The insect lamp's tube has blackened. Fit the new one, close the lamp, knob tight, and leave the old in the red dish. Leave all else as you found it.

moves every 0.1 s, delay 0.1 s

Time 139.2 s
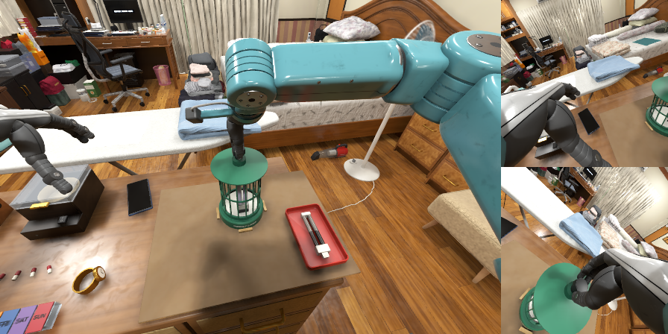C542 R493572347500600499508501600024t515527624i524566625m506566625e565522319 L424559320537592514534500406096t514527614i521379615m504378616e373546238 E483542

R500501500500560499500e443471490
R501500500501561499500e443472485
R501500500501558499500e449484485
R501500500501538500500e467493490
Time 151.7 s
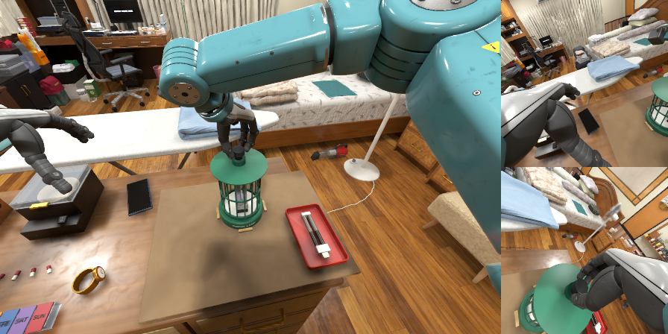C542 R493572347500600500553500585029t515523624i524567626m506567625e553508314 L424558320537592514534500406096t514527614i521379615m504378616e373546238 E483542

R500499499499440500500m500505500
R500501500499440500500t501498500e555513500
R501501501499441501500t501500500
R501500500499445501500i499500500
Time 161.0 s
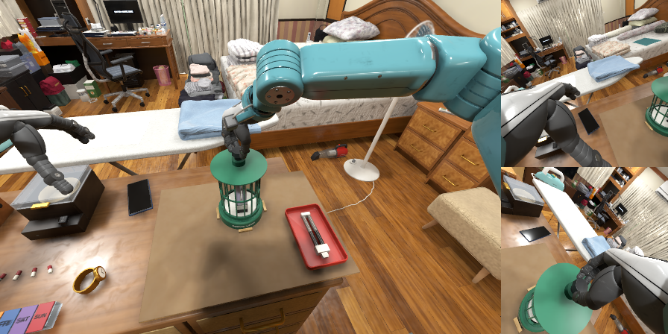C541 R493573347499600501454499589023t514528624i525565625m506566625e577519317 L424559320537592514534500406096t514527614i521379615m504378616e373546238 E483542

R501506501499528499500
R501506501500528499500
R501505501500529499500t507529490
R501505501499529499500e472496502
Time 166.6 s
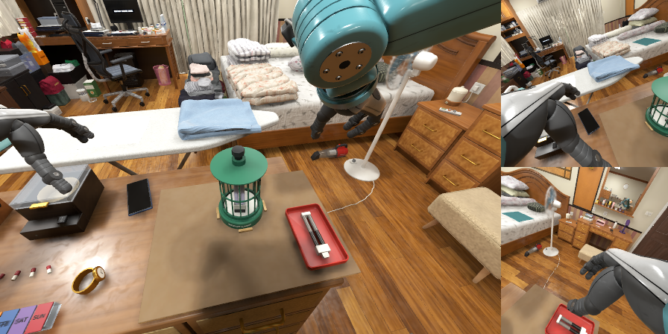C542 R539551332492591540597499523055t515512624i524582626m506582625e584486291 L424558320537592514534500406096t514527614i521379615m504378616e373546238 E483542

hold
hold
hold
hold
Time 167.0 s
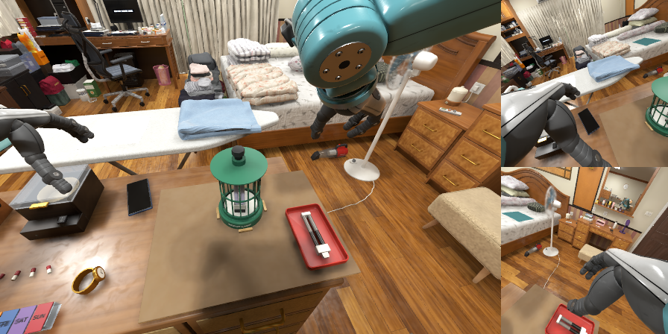C542 R539551332492591540597499523055t515512624i524582626m506582625e584486291 L424558320537592514534500406096t514527614i521379615m504378616e373546238 E483542

done
